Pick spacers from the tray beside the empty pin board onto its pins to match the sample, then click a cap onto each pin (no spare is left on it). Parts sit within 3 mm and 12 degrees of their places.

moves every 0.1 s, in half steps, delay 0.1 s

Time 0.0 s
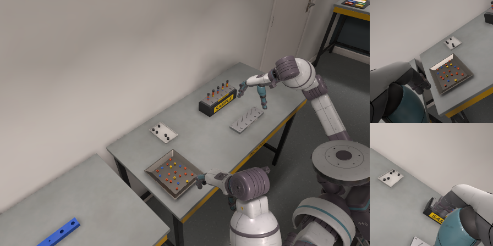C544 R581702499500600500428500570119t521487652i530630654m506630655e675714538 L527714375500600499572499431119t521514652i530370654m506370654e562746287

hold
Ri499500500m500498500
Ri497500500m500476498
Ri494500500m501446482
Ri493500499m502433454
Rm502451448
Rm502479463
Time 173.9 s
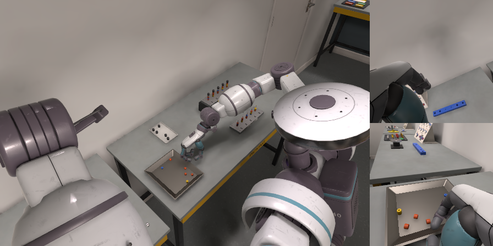C544 R504772458510589455402502481003t524541633i526575636m509554592e627691535 L432614327500600499583499444119t521514652i530370654m506370654e509623236

R452512449496492500500e426520491
R470510469498496500500
R486506487
hold
hold
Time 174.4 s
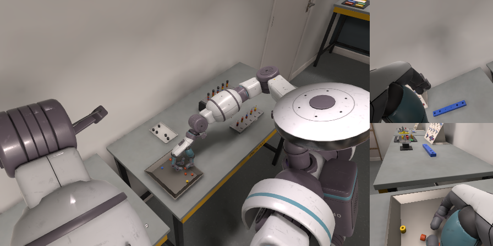C544 R494775448515588454403502474003t524541633i526575636m509554592e609696533 L431614327500600500583499444119t521514652i530370654m506370654e509623236

hold
R503504490
R504508481
R504516479
R504520485
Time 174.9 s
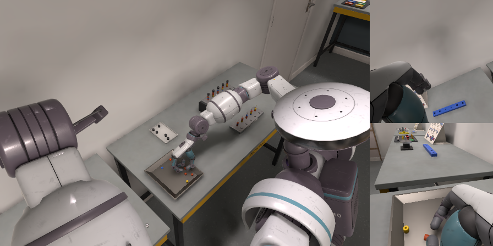C544 R495776446514588454403502474003t524541633i526575636m509554592e608696533 L431614327500600500583499444119t521514652i530370654m506370654e509624236

R503520492
R502516496
R500510498
hold
hold
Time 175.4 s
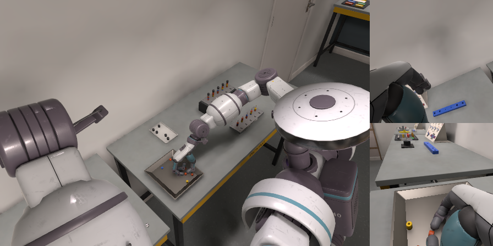C544 R495780444514588454403502475003t524541633i526575636m509554592e607699532 L431614327500600500583499444119t521514652i530370654m506370654e508624236

hold
Rt500504500i501496499
Rt500505500i501494500
Rt500505500
Rt500504500i500495500
Rt500500499i500499499
Rt501502498i501497497m500500497
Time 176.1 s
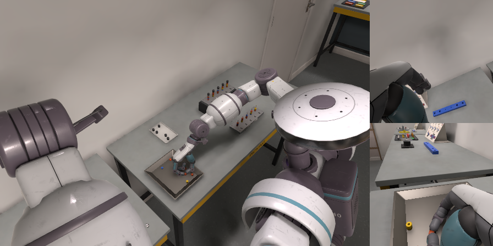C544 R495780444514588454403502475000t524545634i527571636m509554592e607699532 L432614327500600500583499444119t521514652i530370654m506370654e509624236

R500496500m500499496
R500488500t501504498i501496498
R503480506t500503499i500497499m500500496
R508476515e515480506
R518474534504502502500m500501497
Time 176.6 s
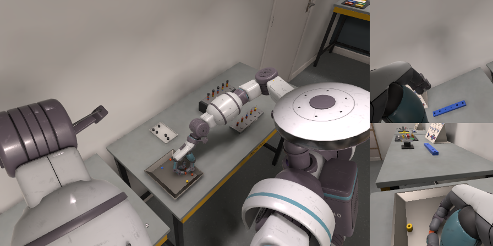C544 R496778444514588454403502474000t524545633i527570636m509553588e608698532 L431614327500600500583499444119t521514652i530370654m506370654e509624236

R531474559512504503500t500502499
R543476577519508504500
R551478589525512505500e586460508
R555480590529512505500e587460504
R555482588531512504500t500503499e589468500
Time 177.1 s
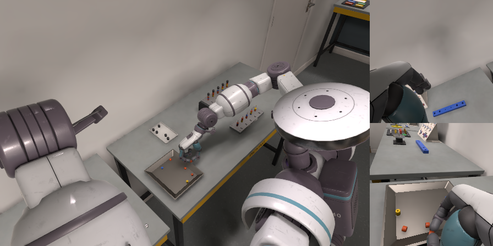C544 R504771462508593465402502481000t524544633i527570636m509554585e625689535 L431614327500600500583499444119t521514652i530370654m506370654e508624236

R555486588531512504500m500501499e586478494
R557486588532512502500i501496498m500501498e588482492
R559486588532514502500t501504499m500501498e583486486
R560488586532514502500m500500498e583486484
R562488585532512500500m500500498e578490481
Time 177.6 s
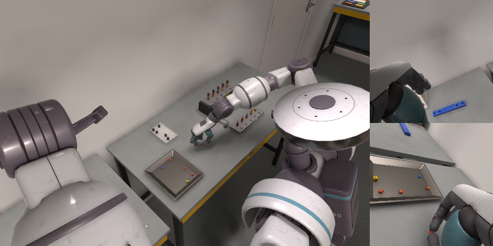C544 R519767487502600492400501493000t524544633i527570636m509555583e649683533 L431614327500600500583499444119t521514652i530370654m506370654e508624236

R564488583532512500500e574490477
R566488581532514498500
R569490576534514498500
R571492576534514498500
R575492574534512496500
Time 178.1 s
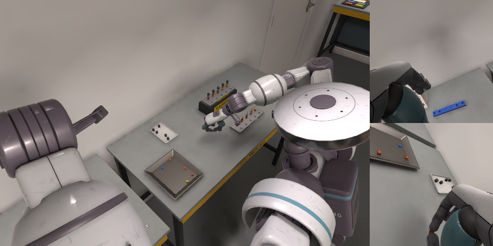C544 R537764511502598521400500506000t524545633i527570636m509555582e670680527 L431614327500600500583499444119t521514652i530370654m506370654e508624236

R577494572534512494500
R579494569534514494500
R580496567532514494500
R582494565532514494500
R584496563533514492500e552494464
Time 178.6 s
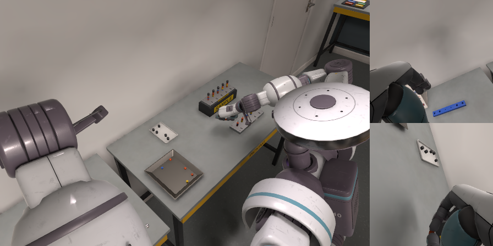C544 R556762529508588546402500518000t524545633i527570636m509555582e688678518 L432614327500600500583500444119t521514652i530370654m506370654e508624236

R586498560531512492500e550498464
R587500558531512490500e550498464
R587496558531514490500
R589500554531514490500
R591504554531514488500t500504498
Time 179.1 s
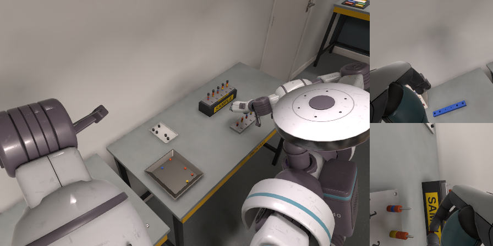C544 R582760549522569569405499531000t524545633i527570636m509555582e702676507 L432613327500600500583500444119t521514652i530370654m506370654e509624236

R587504552527512489500m500500499
R582508551523510491500e529494472
R571512542517508492500t500503498e527500475
R550512528509504495500e516494484
R528512515m500500501e507496491
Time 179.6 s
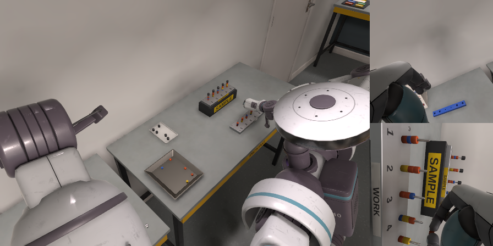C544 R606760563534550579408499540000t524545633i527570636m509555581e711674499 L432613327500600500583500444119t521514652i530370654m506370654e509623236

R509506507t500502499i500498499m500500502
Rm500500503
hold
Rm500499502
R500502500502500502500
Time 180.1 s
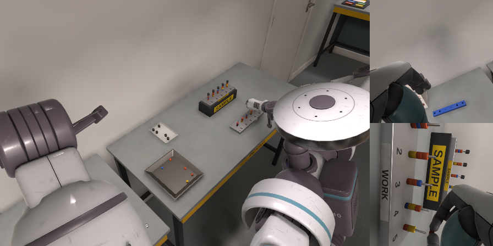C544 R609762565535549580409500541000t524544633i527570636m509555583e712673498 L431614327500600500583499444119t521514652i530370654m506370654e508624236

R500506500505500505500
R500510500505500505500
R500512500
R500514500502500500500
R500516500
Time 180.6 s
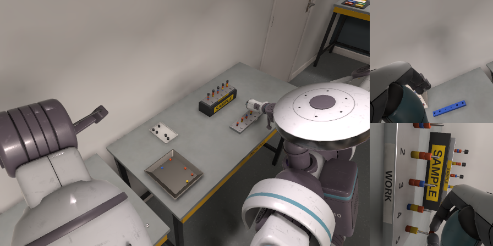C544 R609764565534547581409496541000t524544633i527570636m509554584e711674499 L432614327500600500583499444119t521514652i530370654m506370654e508624236

R500520500
R500524500
R500520500
hold
hold
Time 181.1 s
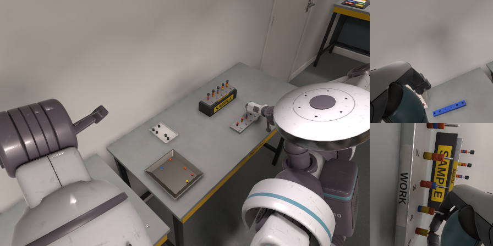C544 R609769565534547581409496541000t524544633i527570636m509554584e708675502 L432614327500600500583499444119t521514652i530370654m506370654e509624236

R500500500
hold
Rt500501500
Rt500499500i500499500
Ri500501500
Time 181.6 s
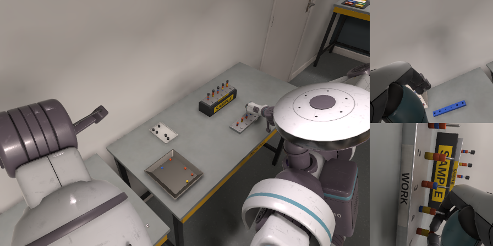C544 R609769565534547581409496541000t524544633i527570636m509554584e708675502 L432614327500600500583499444119t521514652i530370654m506370654e509624236

Rt500499500
Rt500499500i500502500
Rt500498500i500502500
Rt500495500i499506500
Rt500496500m500500504
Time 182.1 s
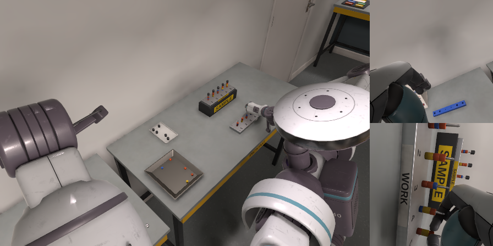C544 R609769565534547581409496541000t523543633i527572636m509554584e708675502 L432614327500600500583499444119t521514652i530370654m506370654e508624236

Rt500498500m500500506
Rt501500500m500500506
Rm500500504
Rm500500503
hold
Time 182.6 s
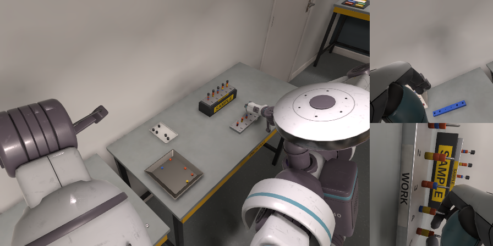C544 R609769565534547581409496541006t524539633i526577636m509554591e708675502 L432614327500600500583499444119t521514652i530370654m506370654e508624236

hold
R500492500
R500476500
R496464496
R489460493
R469464490496500502500
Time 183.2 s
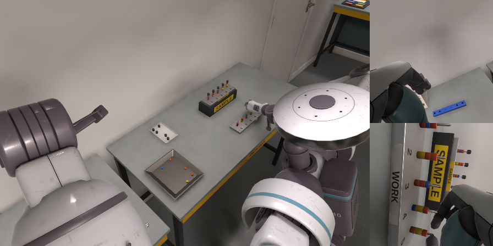C544 R609765565534547581409496541006t524539633i526577636m509554593e710674500 L432614327500600500583499444119t521514652i530370654m506370654e508624236

R441476481493500505500
R419484475487498506500e460518537
R404492471483498508500e451520546
R400494469481498510500e441518549
R402498467479498511500
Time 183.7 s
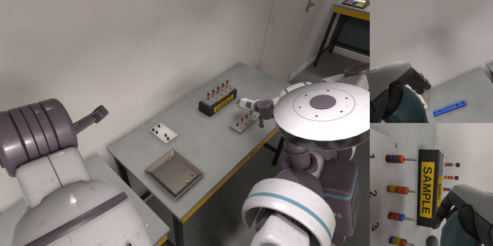C544 R592759559531556577409495540006t524539633i526577636m509554593e703676507 L432614327500600499583499444119t521514652i530370654m506370654e509623236

R403500467479498511500
R402502469479496511500
R402506469479496511500
R402506469479498511500
R402506467477498511500
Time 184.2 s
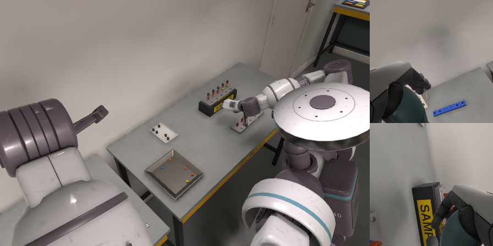C544 R565760550523572565408494539006t524539633i526577636m509554593e684680520 L432614327500600499583499444119t521514652i530370654m506370654e509623236

R404506469477496511500
R403506467479496511500e419502532
R404508469479498511500e417500530
R402508469479498511500e423500527
R404510469479496511500e424504521
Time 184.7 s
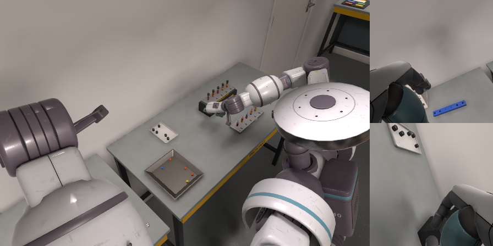C544 R541762541515584552408493538006t524539633i526577636m509554593e662681530 L432613327500600499583499444119t521514652i530370654m506370654e509623236

R402508469479496512500e423506517
R402510469479498512500e423506515
R404512469479498511500
R404512469479496511500
R404512469477496513500
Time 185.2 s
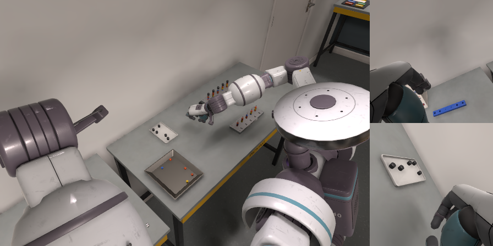C544 R511765531506594533408492538006t524539633i526577636m509554593e640683534 L432614327500600499583499444119t521514652i530370654m506370654e509623236

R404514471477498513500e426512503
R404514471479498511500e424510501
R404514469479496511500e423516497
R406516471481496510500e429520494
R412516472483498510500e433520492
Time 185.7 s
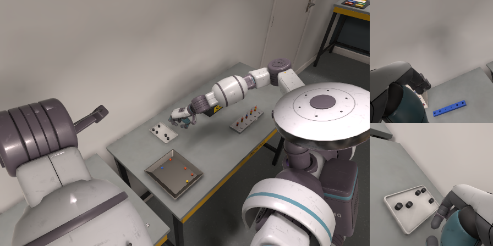C544 R484769522496599513407492537006t524539633i526577636m509554593e619686535 L432614327500600499583499444119t521514652i530370654m506370654e509623236

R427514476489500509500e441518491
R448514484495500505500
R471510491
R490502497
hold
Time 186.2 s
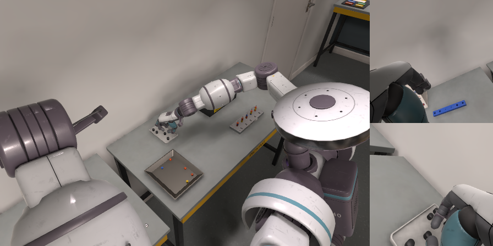C544 R467773516492600503408491537006t524539633i526577636m509554593e604690533 L431614327500600499583499444119t521514652i530370654m506370654e509623236

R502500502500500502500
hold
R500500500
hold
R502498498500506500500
